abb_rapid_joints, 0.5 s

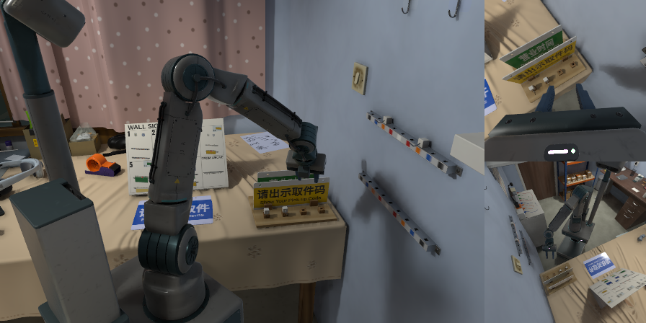R joints -28 16 -46 118 61 37 -84, 573 -33 226, 51 23 -83, 40 -91 0, 42. Torso joints 453. Base. Camera -275 -578 763, 64 63 -43, 69 -72 -3
MoveAbsJ [-28.0,16.2,-46.0,118.3,60.7,37.1,-84.0], vmax, fine, tool0;
g_MoveTo 42.0;
Set_torso [453.1];
Set_base [0.0,0.0,0.0];

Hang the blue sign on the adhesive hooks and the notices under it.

MoveAbsJ [-18.1,28.0,-33.2,118.6,75.3,44.5,-116.0], vmax, fine, tool0;
